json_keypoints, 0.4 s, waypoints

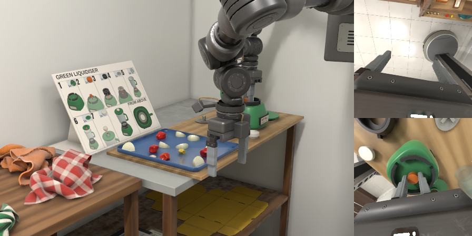R 434 -367 126, 0 0 -100, 77 -64 0, 27. L 320 401 135, 1 0 -100, -38 -93 -1, 110. Camera 76 1417 534, 33 -90 -26, -94 -35 1
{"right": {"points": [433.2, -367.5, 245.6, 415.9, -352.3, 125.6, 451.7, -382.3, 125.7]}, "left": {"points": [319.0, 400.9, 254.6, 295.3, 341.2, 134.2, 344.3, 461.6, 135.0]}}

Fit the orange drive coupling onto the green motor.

{"right": {"points": [433.3, -368.0, 231.6, 420.5, -357.0, 111.7, 445.6, -378.1, 111.5]}, "left": {"points": [320.1, 400.5, 254.5, 296.9, 340.5, 134.1, 344.6, 461.4, 134.9]}}
